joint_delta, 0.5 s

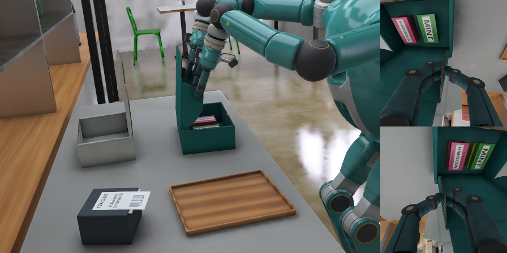R joints 106 60 -67 94 84 -77 -36, 610 -123 195, 34 18 -92, -12 98 14, 0, tips 0 -8 144, 12 6 146, -12 6 146. L joints 95 52 -48 94 74 -89 -37, 610 112 194, 35 -17 -92, 12 98 -14, 0, tips 0 8 144, 12 -6 146, -12 -7 146. Torso joints 417. Base. Camera 731 1331 550, -7 -93 -35, -99 10 -8

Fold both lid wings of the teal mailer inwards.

R434558477731255570751500t500512495i500488495m500490495 L407549479732300564695500t500486494i500512494m500510495 B500500500
